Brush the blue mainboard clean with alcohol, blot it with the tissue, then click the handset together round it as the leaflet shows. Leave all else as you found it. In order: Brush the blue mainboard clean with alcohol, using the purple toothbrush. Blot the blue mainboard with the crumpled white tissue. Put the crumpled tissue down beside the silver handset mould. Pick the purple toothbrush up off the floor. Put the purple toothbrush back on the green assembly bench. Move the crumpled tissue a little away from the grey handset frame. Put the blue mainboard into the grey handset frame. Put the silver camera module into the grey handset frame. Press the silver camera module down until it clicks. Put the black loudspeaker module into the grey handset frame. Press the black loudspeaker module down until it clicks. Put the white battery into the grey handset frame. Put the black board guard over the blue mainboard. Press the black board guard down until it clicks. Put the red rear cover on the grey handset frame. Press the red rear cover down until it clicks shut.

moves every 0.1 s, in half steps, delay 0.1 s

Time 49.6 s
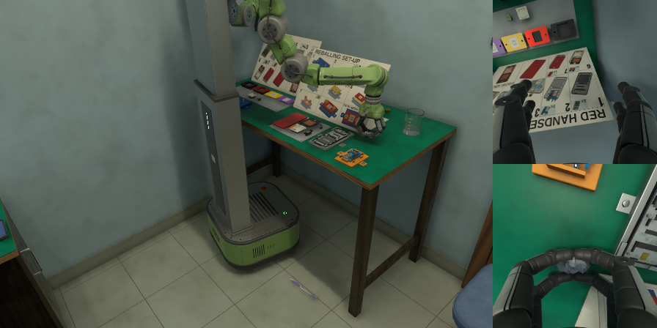C533 R612684576500600500421500561000t518492631i518505632m482504632r482491632e540617602 L520620779500600500460500591126t518574647i518426647m482426647r482574647e488586715

R444486432
R433496415
R430500412
R435502418
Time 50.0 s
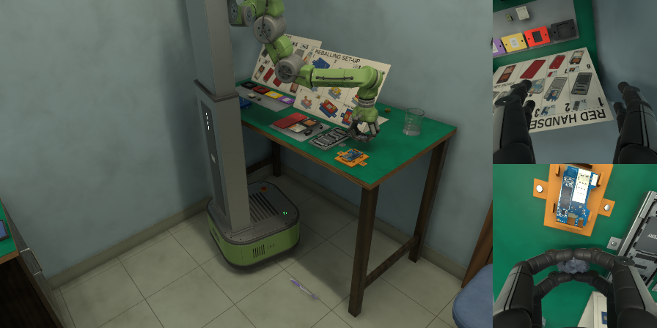C533 R600682561500600500421500561000t518492631i518505632m482504632r482491632e535617601 L520620779500600500460500591126t518574647i518426647m482426647r482574647e488586715

R450502438
R466502458
R483500481
R493498493
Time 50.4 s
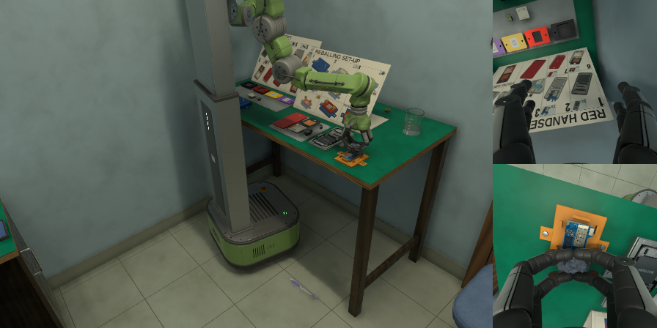C533 R591682549500600500421500561000t518492631i518505632m482504632r482491632e532617600 L520620779500600500459500591126t518574647i518426647m482426647r482574647e489586715

hold
hold
hold
R500512497
